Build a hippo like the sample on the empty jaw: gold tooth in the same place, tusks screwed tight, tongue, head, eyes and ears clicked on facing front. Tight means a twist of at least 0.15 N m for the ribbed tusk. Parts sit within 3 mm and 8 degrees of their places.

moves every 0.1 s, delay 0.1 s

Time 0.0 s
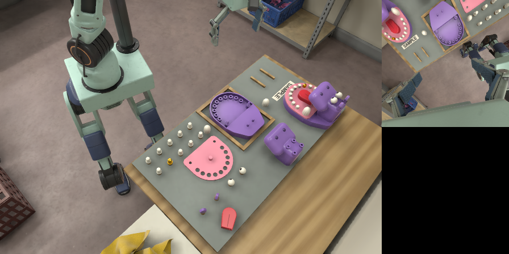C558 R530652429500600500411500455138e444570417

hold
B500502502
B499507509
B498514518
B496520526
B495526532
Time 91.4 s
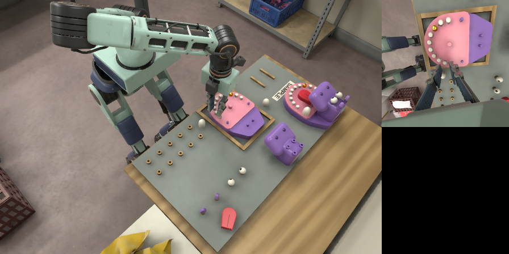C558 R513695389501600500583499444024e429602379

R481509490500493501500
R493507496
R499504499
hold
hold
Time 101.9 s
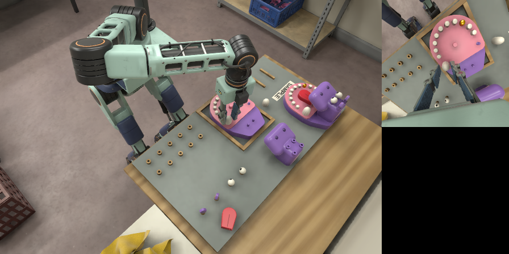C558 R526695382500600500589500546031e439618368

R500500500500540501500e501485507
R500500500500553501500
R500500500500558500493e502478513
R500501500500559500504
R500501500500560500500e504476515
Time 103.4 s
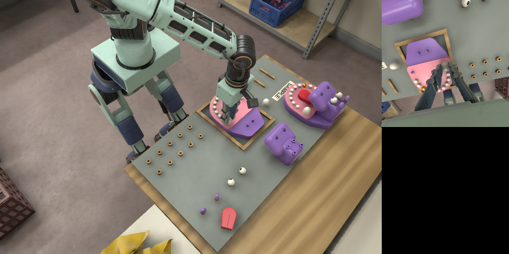C558 R526695382500600501422500438021e448585394

R500501500500558501500
R500502500500559500500
R500502500500559501500e513490519
R501502500500558501500
R501502500500559501500e511493515
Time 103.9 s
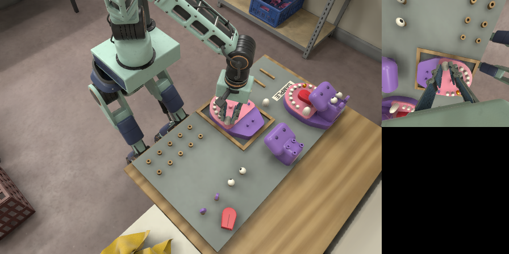C558 R526695382500600501409500542021e455578405

R501502500499558501500
R501502500499554500500e509495512
R501502500500534500500
hold
hold
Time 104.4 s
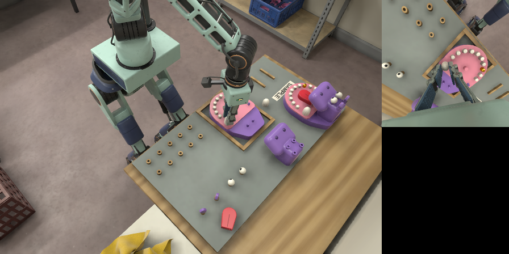C558 R526695382500600500482500598021e460575412

hold
R500500500500500500500
hold
hold
hold
R500501500500475500510
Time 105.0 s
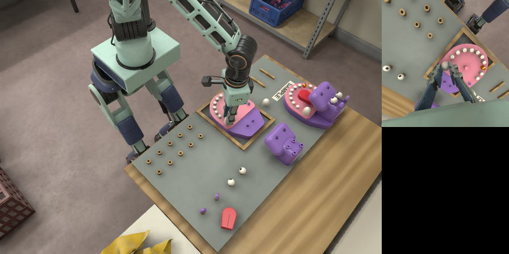C558 R526695382500600500484500599021e460575412

R500501500500450500500
R500501500500441500500e490506484
R500501500500441500500
R500500500500442500500e489508483
R500500501500442500500
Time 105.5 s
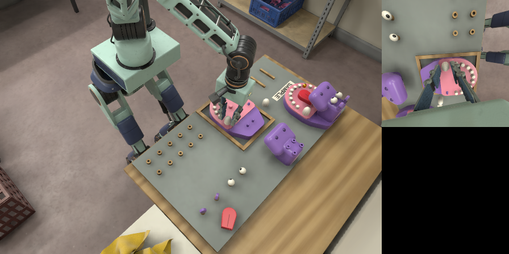C558 R525695382500600500412500547031e456577406

R500500500500442500500e487511480
R500500500500442500500
R500500499500442500500e487515478
R500500500500441500500
R500500500501441500500e488518476
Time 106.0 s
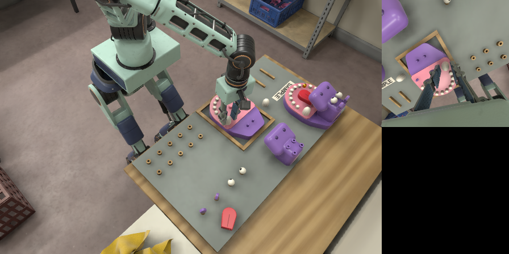C558 R526695382500600500418500442031e450584396

R500500500501442500500
R500501500500442500500e490522477
R500501500500442500500
R500500500500441500500e492524479
R500500500500442500500
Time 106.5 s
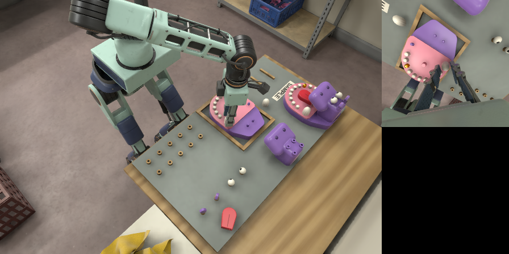C558 R526695382500600500514500401031e443595384

R500500500500441500500e495524481
R500500500500441500500
R500501500500442500500e496524484
R500501500500441500500
R500500500500441500500e498525486
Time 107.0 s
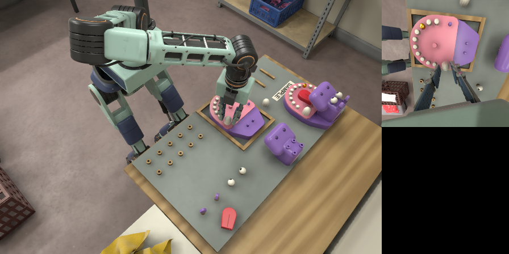C558 R526695382500600500595500469031e440607374

R500500500500444500500
R500500500500453500500
R500500500500468500485e500512494
R500500501500494500500
R500501500499519500500
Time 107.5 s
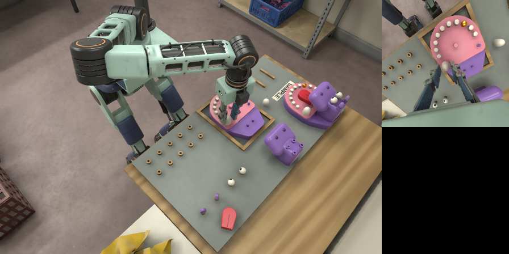C558 R526695382500600501588500547027e440618369

R500500500499540500500e501485507
R500500500500553500500
R500501500500559500493e502478512
R500501500500559500504
R500501500500559500500
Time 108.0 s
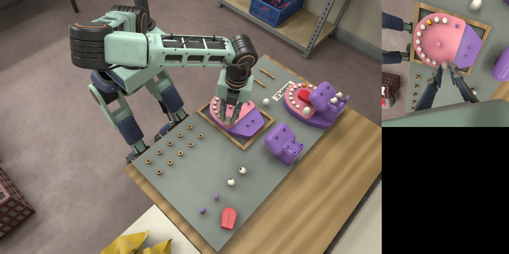C558 R526695382500600500593500464021e440609373

R500501500500559501500e505477516
R500501500500558501500
R500501500500559500500e507477518
R500501500500558500500
R500501500500560501500e510478521
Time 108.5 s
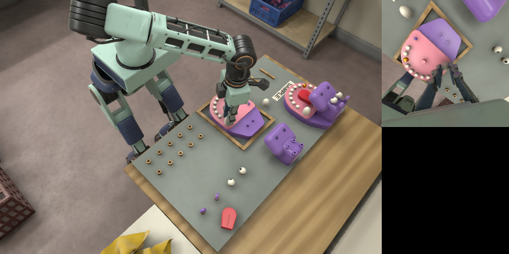C558 R526695382500600500510500401021e443597382

R500501500500560501500
R500501500500559500500e511481521
R500501500500558500500
R500501500500558500500e512484522
R500501500500558501500
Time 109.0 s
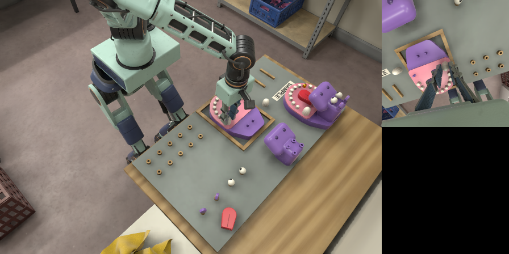C558 R526695382500600500415500447021e448585394

R500501500500559501500e513487521
R500502500499559500500
R500502500499558501500e512489519
R500502500500559501500
R500502500500559500500e511493515
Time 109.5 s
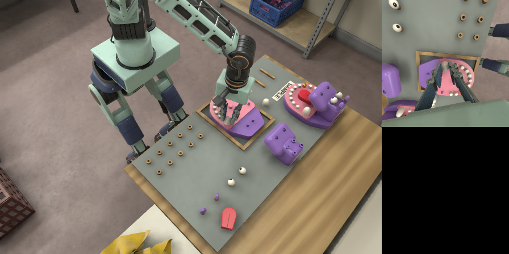C558 R526695382500600500415500552021e455578405

R500502500500558501500
R500502500500554501500
R500502500500534501500
R500502500500511500500
hold
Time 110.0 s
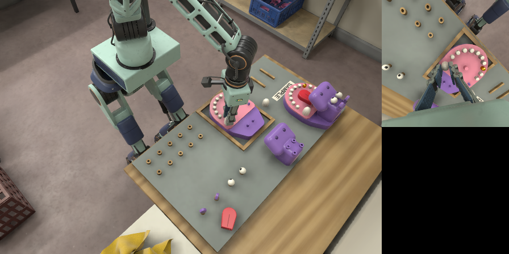C558 R526695382500600500484500599021e460575412

hold
R500501500500475501510e495503491
R500501501499450500500
R500501500500441500500e489507484
R500500500500441500500
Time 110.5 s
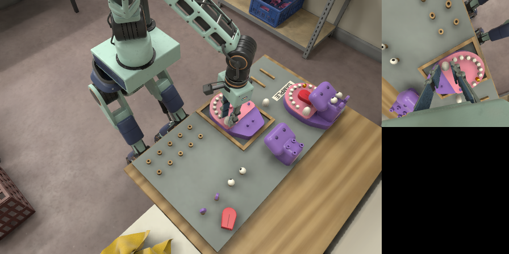C558 R525696382500600500441500581031e458576410

R500500499500441500500e489509481
R500500501500441500500
R500500500500441500500e488511479
R500500500500442500500
R500500499500442500500e488516478
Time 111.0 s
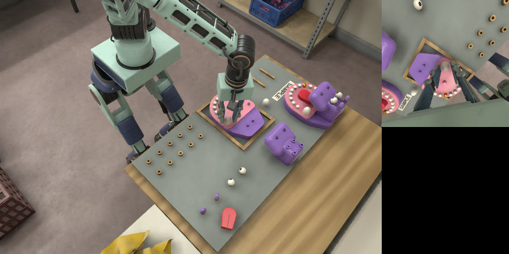C558 R526695382500600500401500483031e452581400

R500500500500441500500
R500500500500442500500e489519477
R500501500500443501500
R500501500500443500500
R500500500501442500500e490523478
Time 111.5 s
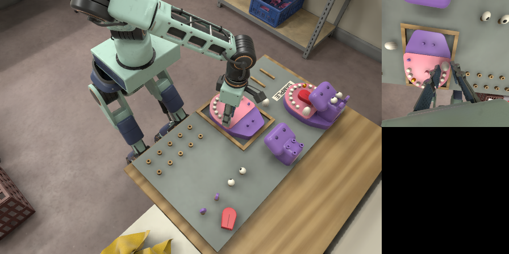C558 R526695382500600500470500405031e446590388

R500500500500440500500
R500500499500442500500e494525479
R500500501500441500500
R500501500500441500500e496525482
R500501500500440500500
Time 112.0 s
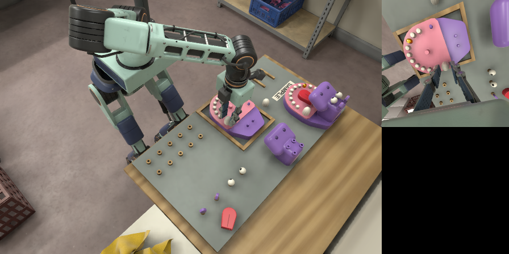C558 R526695382500600500572500431031e441602377

R500500500500441500500e498525485
R500500500499441500500
R500500500500444500500e500522489
R500500500500453500500
R500500499500469500485
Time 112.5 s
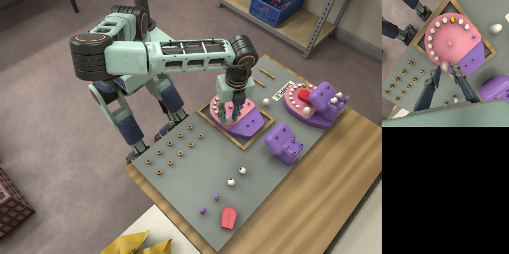C558 R526695382500600500595500531031e440615370

R500500500500494500500
R500501500500519500500e500495502
R500501500500540500500
R500501500500553501500e502480510
R500501500500558501493
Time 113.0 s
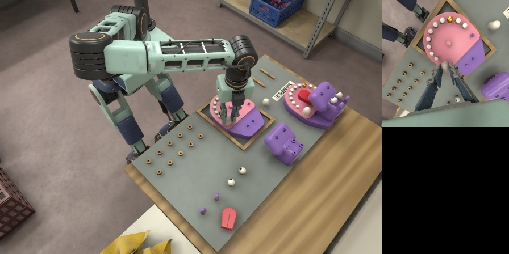C558 R526695382500600500600499508021e439615370

R500501501500559500504e503477514
R500501501499559501500
R500501500500560501500e506477516
R500501500500559500500
R500501500500559500500e506478517
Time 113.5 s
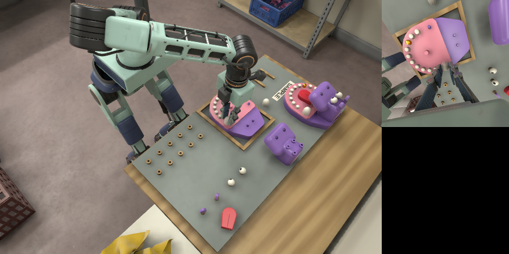C558 R526695382500600500551500414021e441602378

R500501500500559501500
R500501500500559500500e510478520
R500501500500559500500
R500501500500559500500e511481522
R500502500500560501500
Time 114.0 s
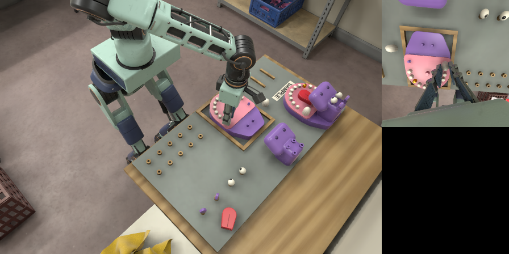C558 R526695382500600500446500416021e446590388

R500502500500559500500e512484521
R500502500499559500500
R500502500500558501500e513486521
R500502500500557501500
R500502500500557501500e512490518
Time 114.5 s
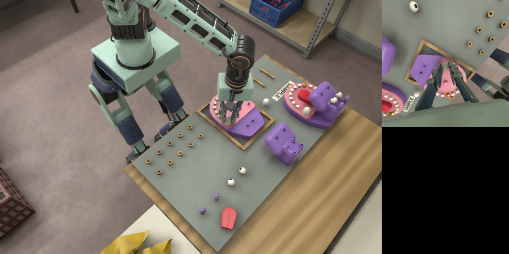C558 R526695382500600501401500511021e452581400

R500502500499559501500
R500502500500558501500e511493515
R500502500500558501500
R499502500500555500500
R499502500500533500500e505498506
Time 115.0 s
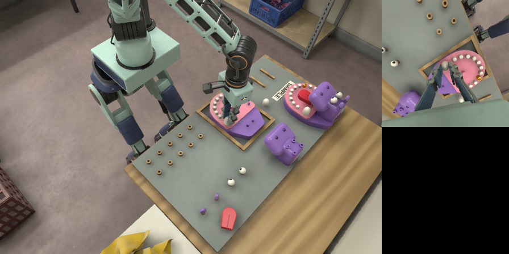C558 R526695382500600500465500593021e459576410

R500502500500511501500
R500502500500502501500
hold
hold
R500500500500500500500
hold
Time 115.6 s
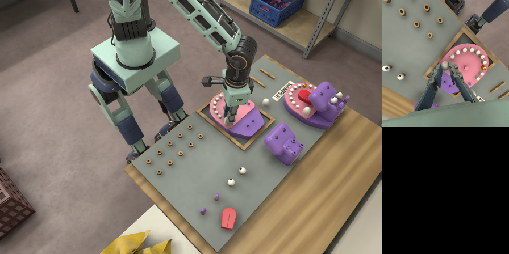C558 R526695382500600500484500599021e460575412

hold
hold
R500501500500474500510
R500502500500449500500
R499502500500440500500e490506484
R499500501500441500500
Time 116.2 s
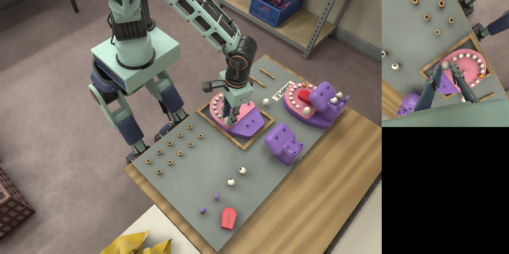C558 R526696382500600500451500587031e459576410

R500499500500441500500e488509482
R501500500500440500500
R500501499500442500500e488512479
R500500500500441500500
R500500500501442500500e488515478
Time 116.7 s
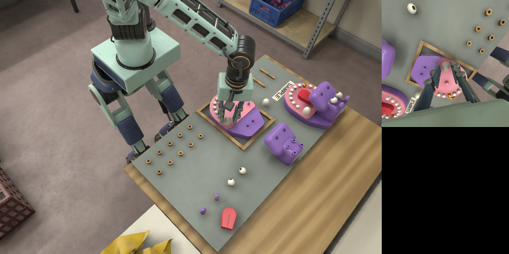C558 R526696382500600500400500494031e452581400

R500500500500441500500
R500500500500441500500e488519476
R500500501500441500500
R500501499500441500500e490522476
R500500500500441500500
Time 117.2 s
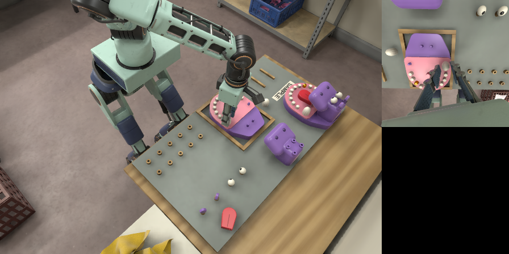C558 R526696382500600500460500408031e446590388

R501500500500441500500e492524479
R500500500500442500500
R500500500500441500500e495525481
R500500500500442500500
R500501499500442500500e497524484
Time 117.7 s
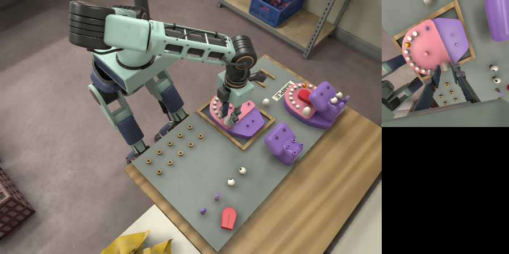C558 R526695382500600500565500424031e441602377

R500501500500442500500
R500500500500442500500e499523487
R500500500499444500500
R500500500500455500500e500519491
R500500500500469500481
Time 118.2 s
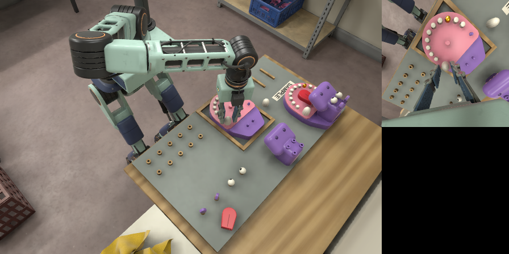C558 R526695382500600500597500522031e440615370

R500500500500495500500
R499501501500519501500
R500501500500540500500e501485507
R501500500500552500500
R499500500500557500500e502479512
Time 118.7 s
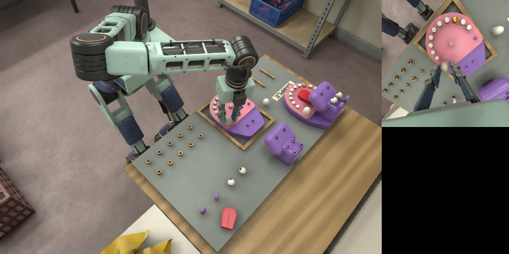C558 R526696382500600500599500516031e440614370

R500500500500559500500
R500500500500559500500e503478514
R500500500500559500500
R500500500500558500500e506477517
R500500500500558501500
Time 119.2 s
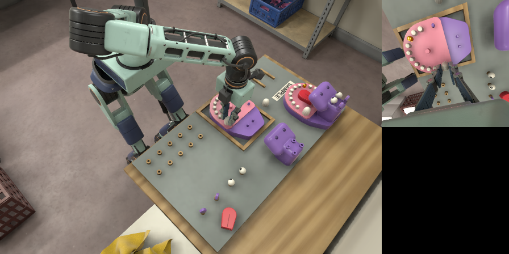C558 R526696382500600500560500420021e441602378

R500500500500558501500e509478519
R500500500500559501500
R500500500500559500500e510479521
R500500500500559500500
R500500500500559500500e512482522
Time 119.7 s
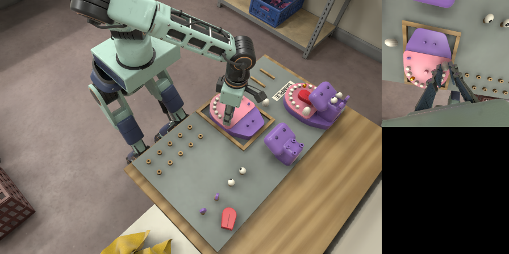C558 R526696382500600500456500410021e446590388

R500501500500559501500
R500501500500559500500e513485521
R500501500500559500500
R500501500500559501500e513488520
R500501500500559501500
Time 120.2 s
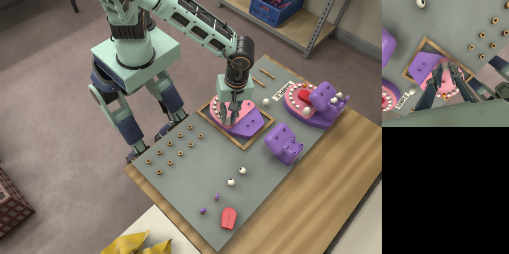C558 R526696382500600500400500499021e452581400

R500501500500558501500e511492518
R500501500500558501500
R500501500500559501500e511494515
R500501501500555501500
R500501501500535501500
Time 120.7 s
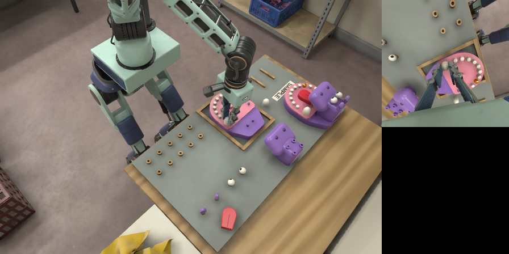C558 R526696382501600500454500589021e458576410

hold
R500501500
hold
R500501500500496500510
R500501500500477500500e496503491
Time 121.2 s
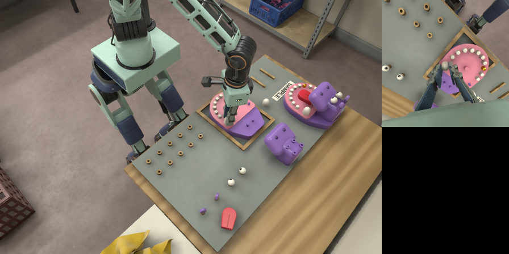C558 R526696382500600500484500599021e460575412

R500501500500457501500
R500501500500448500500
R500500500500445500500e490508484
R500500499500444500500
R500500499500447500500e489509482
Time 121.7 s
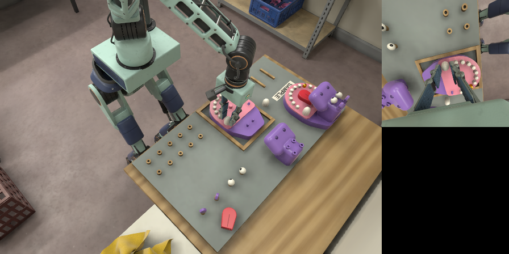C558 R526696383500600500422500562031e456577407

R500500500500446500500
R500500500500447500500e489511481
R500500500500447500500
R500500499500447500500e489515479
R500500499500446500500
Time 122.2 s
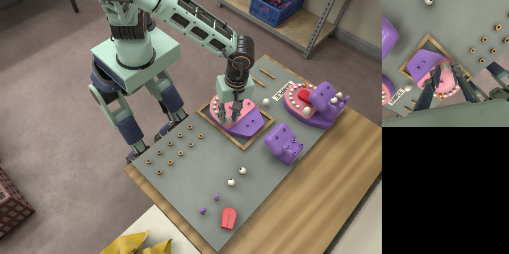C558 R526696382500600500405500467031e450583397

R500500500500446500500e490517479
R500500500500447500500
R500500500500449500500e492519480
R500500500500458500500
R500500500500469500482
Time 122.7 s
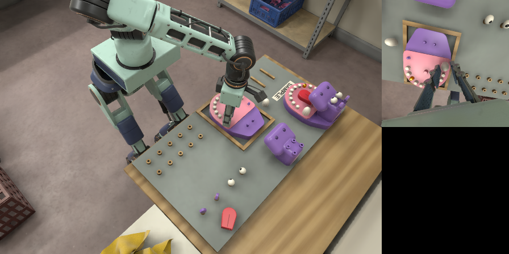C558 R526696382500600500476500403031e445592386

R500500500500494501500
R500500500500519501500e504494506
R500500500500540500500
R500500500500552500500e508482519
R500500500499555500500
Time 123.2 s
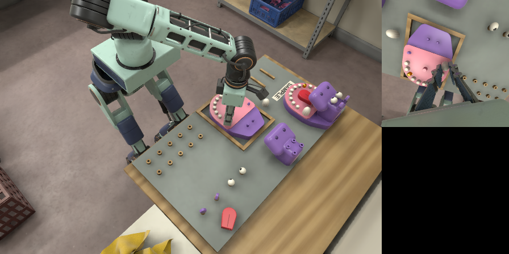C558 R526696382500600501471501404021e445591387

R500500500499554500500e511483520
R500500500500543500490
R500500500500530500500
R500500500500525501500
R500500500500523500500
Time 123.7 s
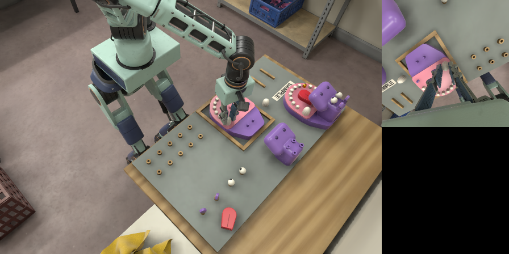C558 R526696382500600500408500460021e450583396

R500500500500523500500
R500500500500524501500e505496507
R500500500500523501500
R500501500500523500500
R500501500500523500500
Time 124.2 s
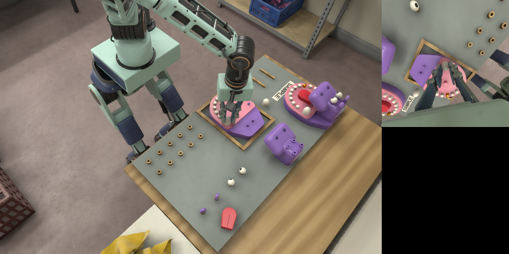C558 R526696382500600500400500503021e453580401

R500500500500523501500
R500500500500523501500e505497506
R500501500500524501500
R500501500500523500500
R500501500500523500500
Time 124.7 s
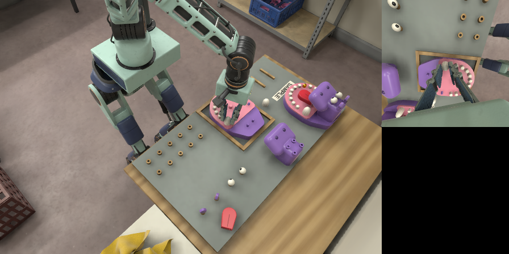C558 R526696382500600500411500546021e455578405

R500501500500524501500e504498505
R500501500500524501500
R500501500500523501500
R500501500500523500500
R500501500500523500500
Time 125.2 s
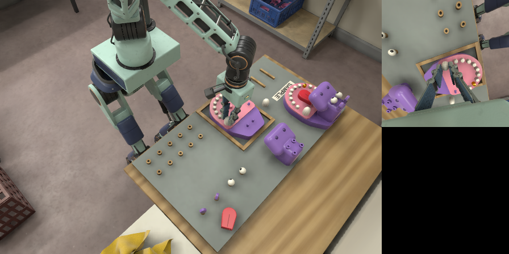C558 R526696382500600500440500580021e458576409

R500501500500524500500
R500501500500523500500e503499502
R500501500500521500500
R500501500500514500500
hold
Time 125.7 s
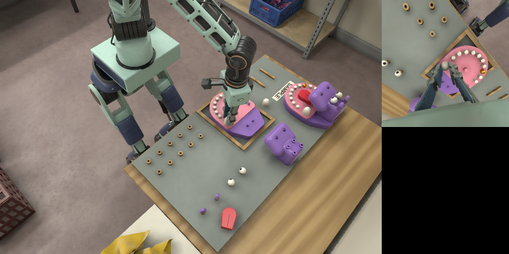C558 R526696382500600500479500598021e460575411

hold
R500501500500475500510
R500501500500450500500e492505487
R500501500500440500500
R500500500500441500500e489508483
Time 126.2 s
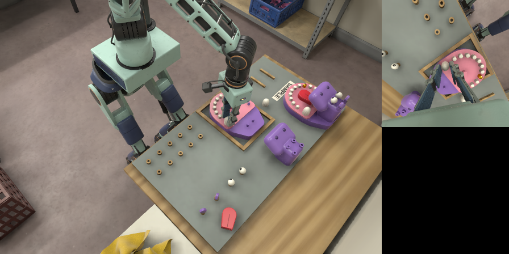C558 R526696382500600500450500587030e458576409

R500499500500440500500
R500499499500441500500e488510480
R500500500500440500500
R500500500500444500500e489513479
R500500500500453500500
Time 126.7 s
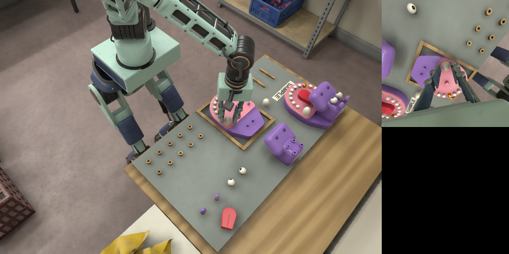C558 R526696382500600500400500494031e452581400

R500500499500468500482
R500500500500492500500
R500500501500512501500
R500500501500521501500e504496506
R500500500500522500500
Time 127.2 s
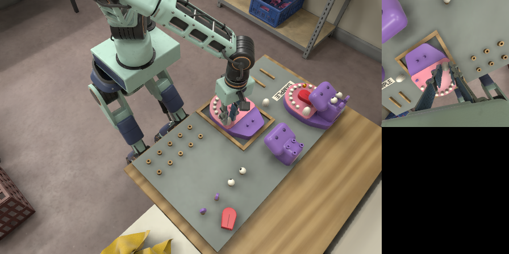C558 R526696382500600500410500456022e450583396

R500500500500523500500
R500500500500522500500
R500500500500522500500
R500500500500522500500
R500500500500522500500e504497506
